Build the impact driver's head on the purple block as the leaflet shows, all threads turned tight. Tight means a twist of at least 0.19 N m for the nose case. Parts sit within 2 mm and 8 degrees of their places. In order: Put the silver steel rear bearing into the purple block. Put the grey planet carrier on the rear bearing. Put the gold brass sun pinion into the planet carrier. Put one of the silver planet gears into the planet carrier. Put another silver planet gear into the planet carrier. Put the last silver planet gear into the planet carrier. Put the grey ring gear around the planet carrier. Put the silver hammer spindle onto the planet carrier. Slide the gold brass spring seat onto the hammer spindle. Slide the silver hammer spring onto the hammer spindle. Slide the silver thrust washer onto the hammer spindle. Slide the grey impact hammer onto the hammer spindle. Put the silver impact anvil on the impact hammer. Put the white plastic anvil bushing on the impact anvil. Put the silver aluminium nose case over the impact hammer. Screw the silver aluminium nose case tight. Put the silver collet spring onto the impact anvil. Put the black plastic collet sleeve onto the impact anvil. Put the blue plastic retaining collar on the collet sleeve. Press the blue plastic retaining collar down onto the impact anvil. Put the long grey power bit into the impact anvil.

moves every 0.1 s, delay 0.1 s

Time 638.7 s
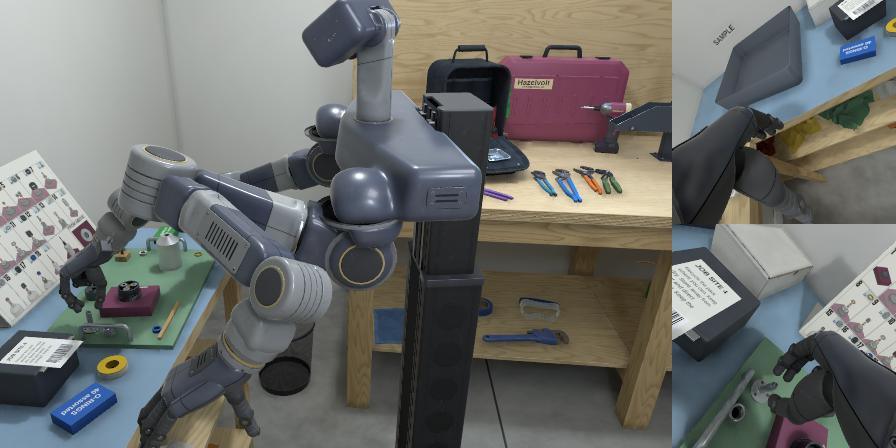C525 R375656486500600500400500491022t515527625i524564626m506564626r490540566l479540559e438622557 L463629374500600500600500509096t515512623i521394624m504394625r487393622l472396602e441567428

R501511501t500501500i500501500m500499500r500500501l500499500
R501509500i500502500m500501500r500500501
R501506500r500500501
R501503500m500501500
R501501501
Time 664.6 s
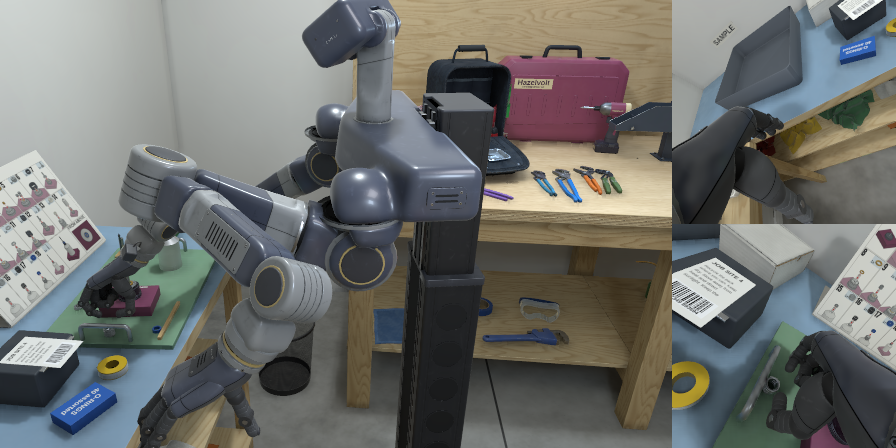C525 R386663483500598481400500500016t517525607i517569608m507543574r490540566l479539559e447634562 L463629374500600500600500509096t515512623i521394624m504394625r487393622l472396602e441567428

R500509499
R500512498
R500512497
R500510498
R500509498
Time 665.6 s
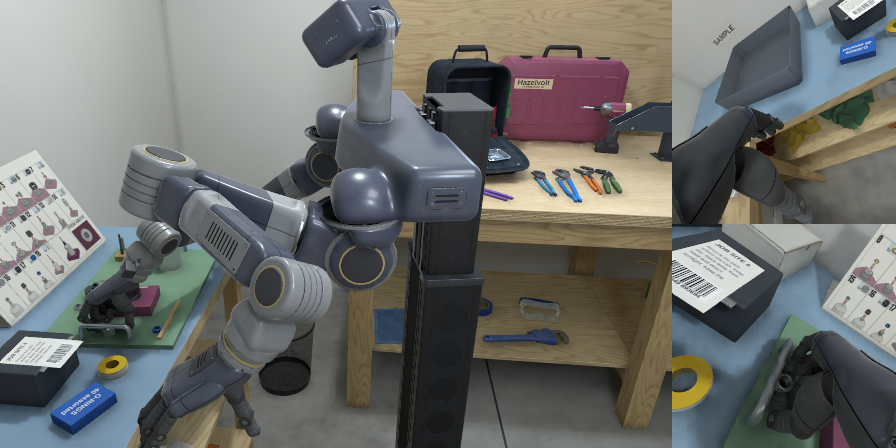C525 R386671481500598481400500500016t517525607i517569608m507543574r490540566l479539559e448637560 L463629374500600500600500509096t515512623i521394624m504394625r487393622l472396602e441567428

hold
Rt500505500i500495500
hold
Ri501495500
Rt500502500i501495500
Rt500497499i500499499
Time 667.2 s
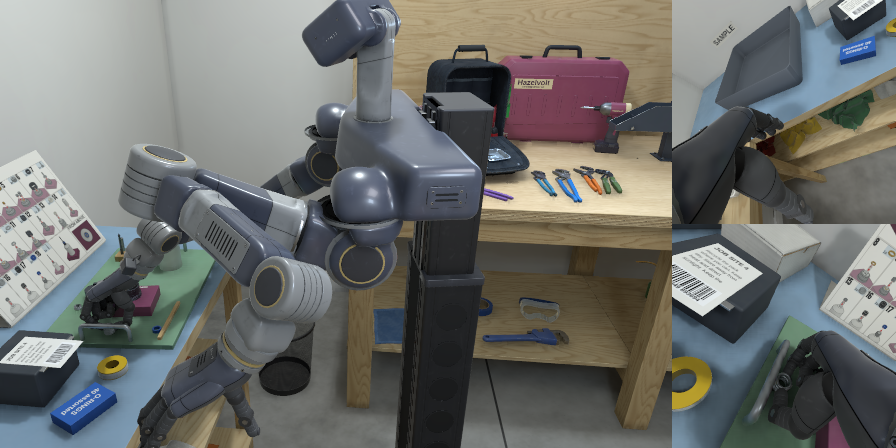C525 R386669482500598481400500500008t518530607i518562608m507543567r491540559l479539554e448636561 L463629374500600500600500509096t515512623i521394624m504394625r487393622l472396602e441567428

R502485504
R503484505t499501499i500497498r499502499l500501500
R503482506t499500499m500500501r500501501
R502481505l500500501
R501480503m500500502r500500502e493489502
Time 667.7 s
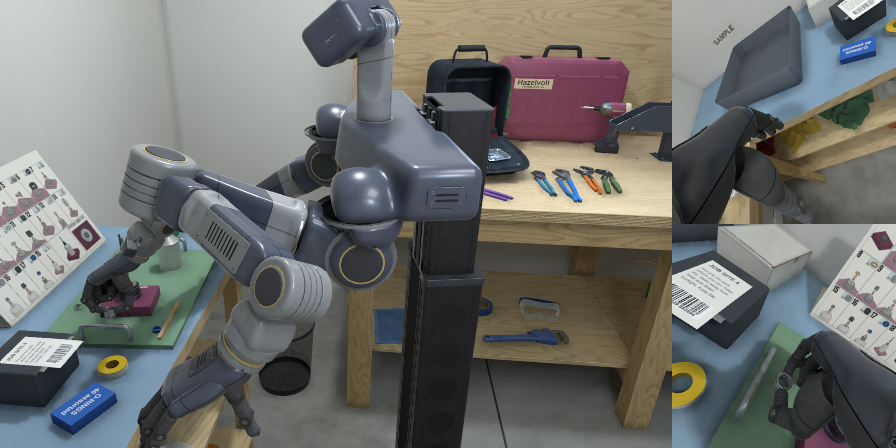C525 R386660484500598481400500500009t517530606i518562608m507544566r490542559l478541553e447633562 L463629374500600500600500509096t515512623i521394624m504394625r487393622l472396602e441567428

R502477505l501500501e493487504
R502474510
R502473519
R503473528
R503478533
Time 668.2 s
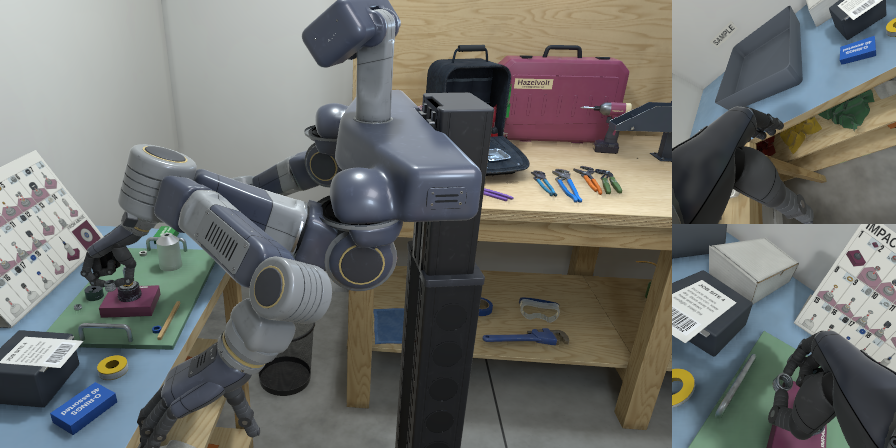C525 R387647491500598481400500500009t517529606i518562608m507544567r490542560l479541554e445628566 L463629374500600500600500509096t515512623i521394624m504394625r487393622l472396602e441567428

R503485533e512495521
R503493529
R503499524
R502503516
R501506507
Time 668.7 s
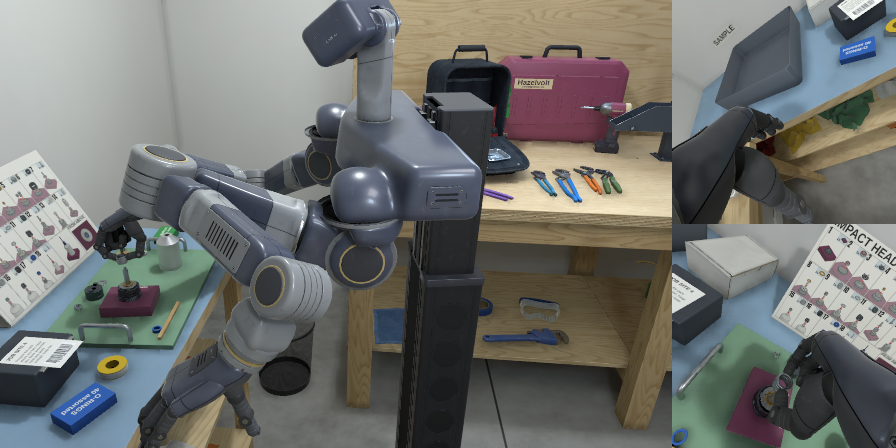C525 R388642507500598481400500500009t517529606i518562608m507544567r490542560l479541554e452627576 L463629374500600500600500509096t515512623i521394624m504394625r487393622l472396602e441567428

R501506502
hold
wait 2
R501500500
R501501501500500499500
R500502501
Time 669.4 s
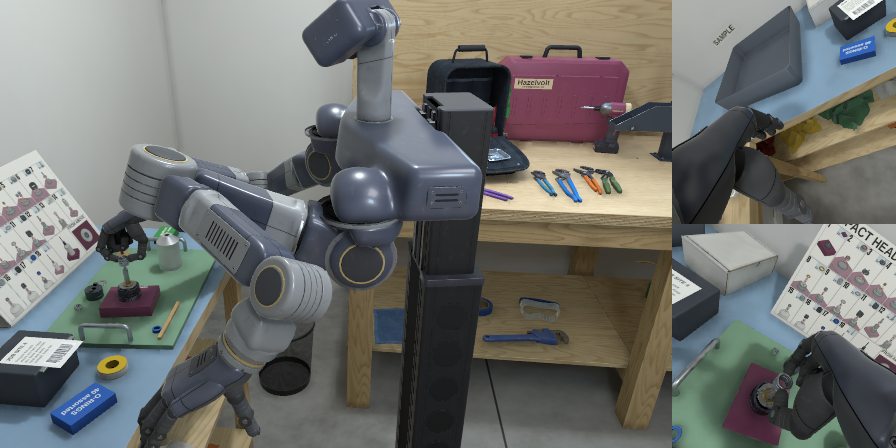C525 R388644508500598481400500500009t517529606i518562608m507544567r490542560l479541554e454628577 L463629374500600500600500509096t515512623i521394624m504394625r487393622l472396602e441567428

R500502501501500500500
R501504501501500500500
R502505500
R501504500
R501503500
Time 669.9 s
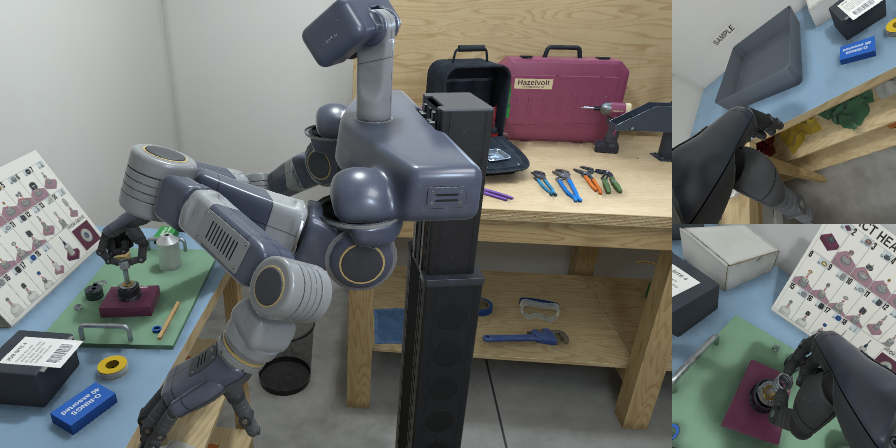C525 R388647508501598482400501500009t517529606i518562608m507544567r490542560l479541554e454629577 L463629374500600500600500509096t515512623i521394624m504394625r487393622l472396602e441567428

R501504500
R501506500
R501510500
R501513500e505505501
R501513500e505504501
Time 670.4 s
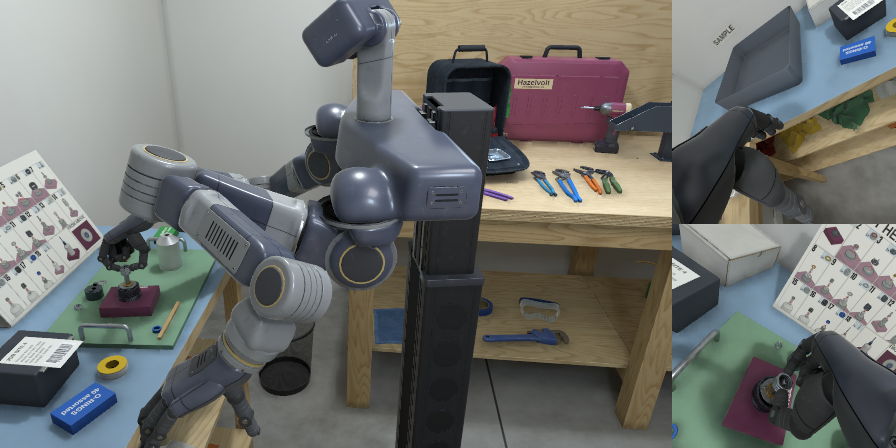C525 R388651508501598482400501500009t517529606i518562608m507544567r490542560l479541554e456632577 L463629374500600500600500509096t515512623i521394624m504394625r487393622l472396602e441567428

R501511500
R501508500
R501505500
hold
hold
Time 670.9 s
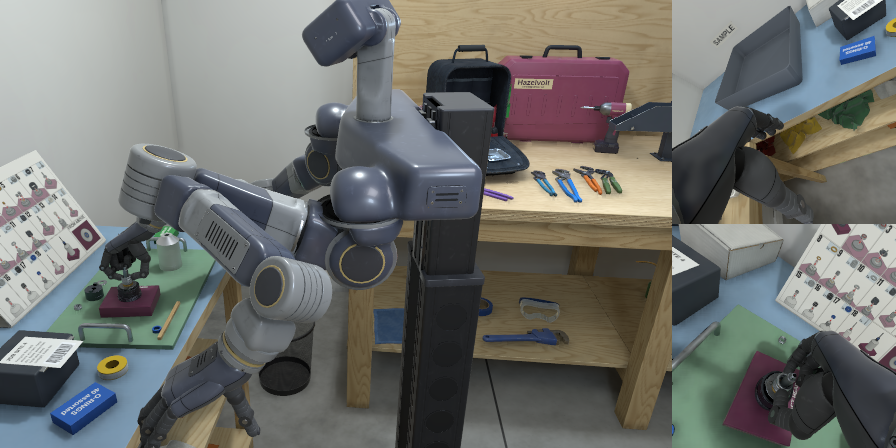C525 R388656508501598482400501500009t517529606i518562608m507544567r490542560l479541554e458634577 L463629374500600500600500509096t515512623i521394624m504394625r487393622l472396602e441567428

hold
R501500501
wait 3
Rt500501500i500498499
Rt499500500i500499500
Rt500498500i500502500
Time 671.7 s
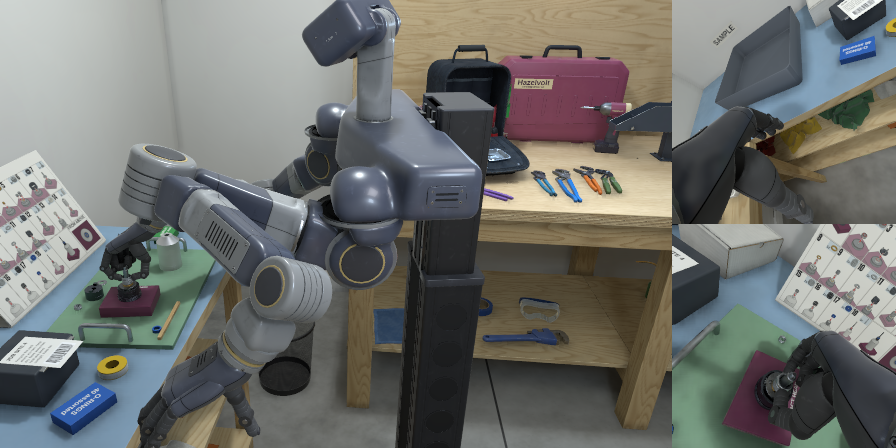C525 R388656508501598482400501500009t517529606i518562608m507544567r490542560l479541554e458634577 L463629374500600500600500509096t515512623i521394624m504394625r487393622l472396602e441567428

Rt500497500i500503500
Rt500496500i500504500
Rt499495500i499506500m500500502r500500501l500499501
Rt500497500i499505500m500499504r500500502
Rm500499505l500500502
